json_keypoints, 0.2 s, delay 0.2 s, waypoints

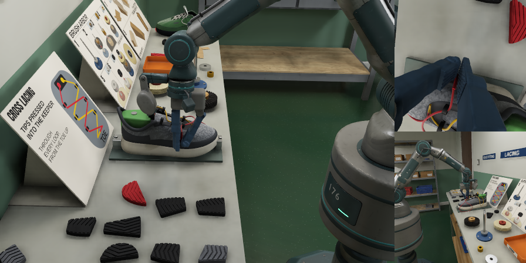R 598 -143 925, 8 17 -98, 94 -35 1, 2. Base. Camera 849 650 1502, -29 -79 -54, -94 34 2
{"arm": {"points": [589.0, -164.3, 1042.3, 587.7, -139.3, 924.4, 608.7, -147.2, 924.6]}, "base": [0.0, 0.0, 0.000]}

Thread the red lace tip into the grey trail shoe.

{"arm": {"points": [601.2, -150.1, 1059.6, 603.5, -121.2, 942.7, 622.5, -129.6, 942.9]}, "base": [-0.1, 0.0, 0.000]}
